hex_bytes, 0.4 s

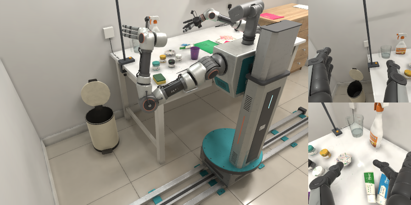R 227 600 1860, -85 52 5, 8 4 100, 70, tips 0 -48 145, 23 103 129, 0 40 147, -23 103 129. L -127 418 1294, -55 7 83, 81 27 52, 126, tips 0 76 145, 23 -74 147, 0 -74 147, -23 -74 147. Base. Camera 1535, -3 59 81, 100 5 0

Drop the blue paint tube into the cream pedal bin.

62BA3185257065D9AE8D68008037FF8007F47FF8007FA8008007F47FF800800800800800800000800800800800800800800800800800800800800800800
